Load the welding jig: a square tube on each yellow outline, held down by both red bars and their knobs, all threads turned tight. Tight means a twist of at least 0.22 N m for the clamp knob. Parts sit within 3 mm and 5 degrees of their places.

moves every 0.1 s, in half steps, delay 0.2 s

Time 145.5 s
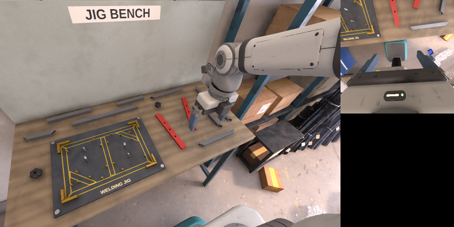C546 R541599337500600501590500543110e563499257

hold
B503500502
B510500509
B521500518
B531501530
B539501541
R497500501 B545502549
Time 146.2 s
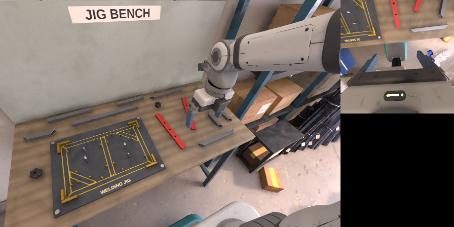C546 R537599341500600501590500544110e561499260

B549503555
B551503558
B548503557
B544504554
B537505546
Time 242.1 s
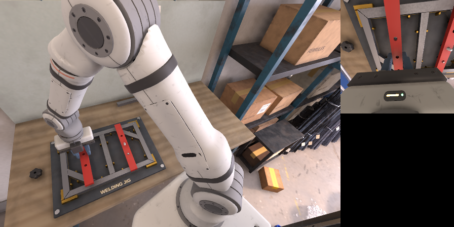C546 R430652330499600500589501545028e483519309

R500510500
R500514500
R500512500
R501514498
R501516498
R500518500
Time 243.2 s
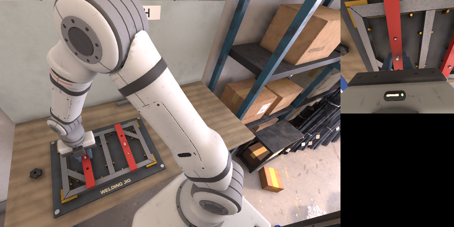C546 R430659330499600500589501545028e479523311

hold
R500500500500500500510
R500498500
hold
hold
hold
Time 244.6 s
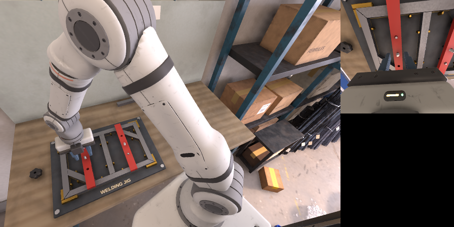C546 R429653330499600500588501547038e482520309

R429494474500460500500
R426498475500460500500
R427500473500462500500
R430502472500462500500
R429506474500460500500
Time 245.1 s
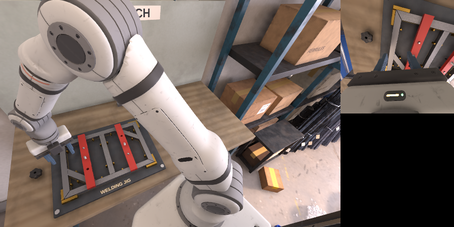C546 R415648324500600500572500569055e476524305

R429510474499460502500
R432516476499464502500
R443518478499468502500
R459522483500476500500
R471524489502484501500
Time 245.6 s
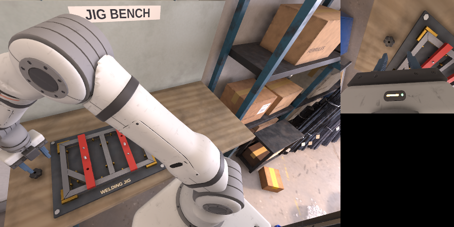C546 R395650317500600500543500591055e466533302

R486516496
hold
hold
hold
hold
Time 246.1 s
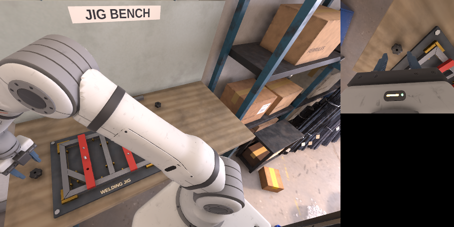C546 R389654315499600501531500595055e461538301

R498514499
R497530501
R497546501
R497548501
R500540500
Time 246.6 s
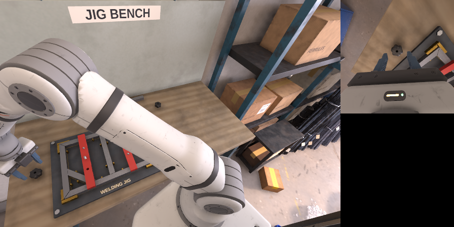C546 R388658315499600501531500595055e460540301

R498528499
R500514500
hold
hold
R500498500500500500460
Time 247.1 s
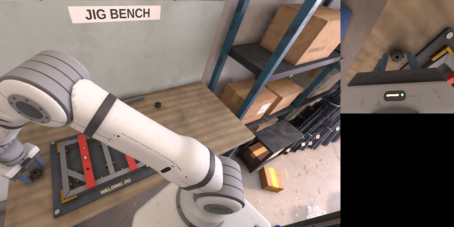C546 R388665315499600501531500595055e457545302

R500498500498500499460
R500498500498500499460
R500500500500500500460
R501500498500500500460
R501500498500500500490
R500500500500500500490
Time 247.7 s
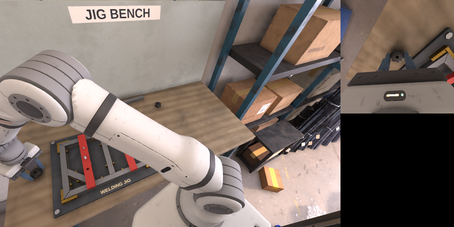C546 R388665315500600500531500595037e457545302

R500500500500500500490
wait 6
R500502500
hold
hold
R500480500
R502456501
R513424506500492500500
R528412508500480500500
R541420514500470500500
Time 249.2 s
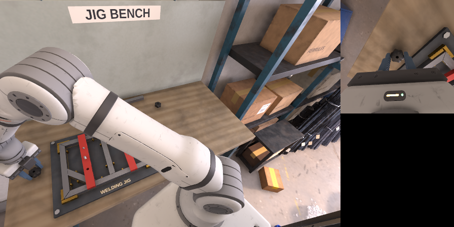C546 R388661315500600500531500595037e458543302

R550444518500464500500
R557468519500462500500
R557482519500462500500
R555492518501460498500
R555498518501460498500
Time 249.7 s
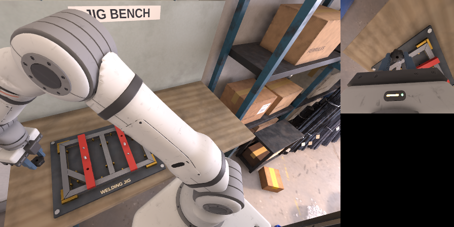C546 R397646318499600500510500600037e470529303

R557500519501460498500
R557500519500462500500
R555498521500462500500
R557500519500460500500
R555498518501460498500
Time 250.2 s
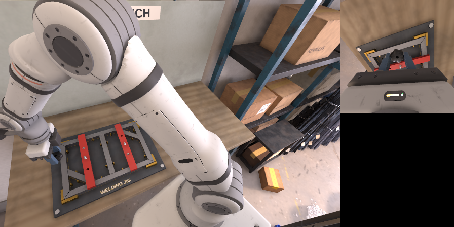C546 R411644322499600501476499597037e478522304

R555500518501462498500
R549502517501464498500
R544504516500470500500
R533504511500478500500
R522506507500486500500
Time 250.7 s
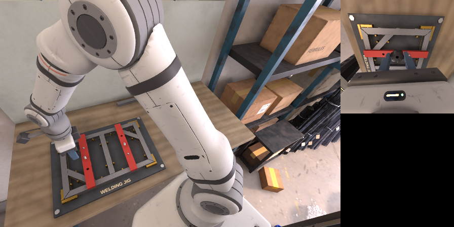C546 R426645328500600501443499582037e485517306

R510512504500492500500
R503516502
R500516500
R500514500
R500510500
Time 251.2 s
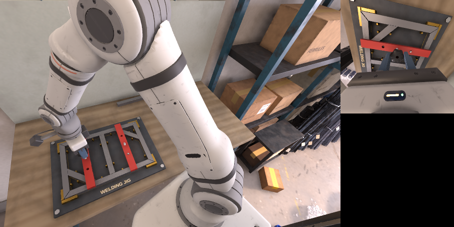C546 R431647330499600501433499574037e486517308

R501506498
R501502498
hold
hold
hold
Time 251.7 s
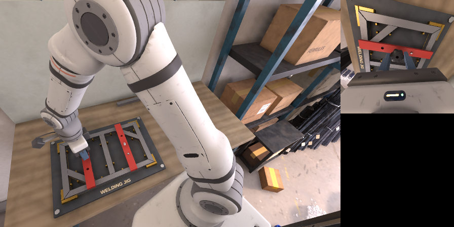C546 R431649329499600501433499574037e485518308

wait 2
R500504500
R498510499
R498514499
R498514499
R500512500
R500512500
hold
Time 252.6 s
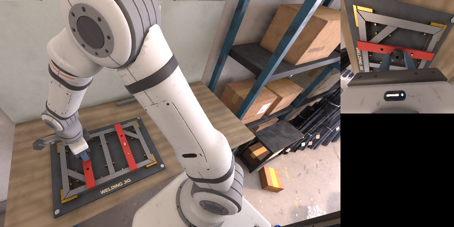C546 R430652329499600501433499574037e483519309

hold
R500504500500526500500
R500504500500556500500
R500504500500586500500
R500504500500602500500
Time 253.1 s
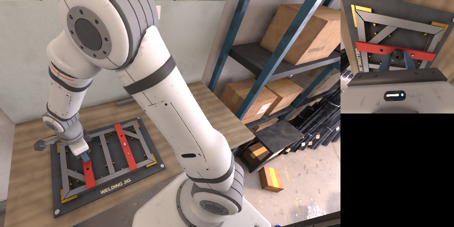C546 R430653329499600501434499575037e482520309

R500504500500612500500
R500504500500616500500
R500504500500616500500
R500504500500616500500
R500504500502616501500
